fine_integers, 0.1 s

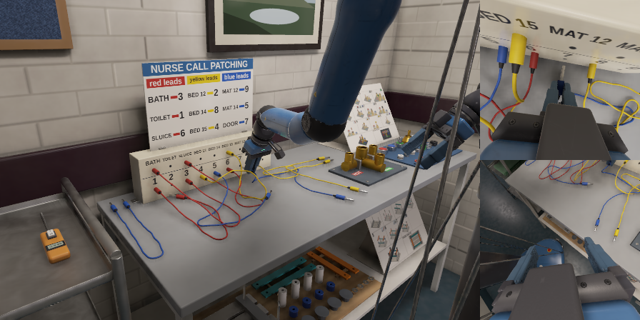R 284 34 992, -6 68 -73, 100 9 0, 94. L 543 483 829, 28 29 -92, 72 -69 0, 13. Base. Camera -560 358 1269, 93 14 -35, 15 -99 0
28416,3361,99169,-16885,-18521,-6655,9400,54309,48274,82864,-26957,-11447,-5693,1254,0,0,0

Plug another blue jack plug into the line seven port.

28453,3375,99163,-16887,-18520,-6652,9400,54593,48522,83081,-26963,-11443,-5682,0,-6,-5,0
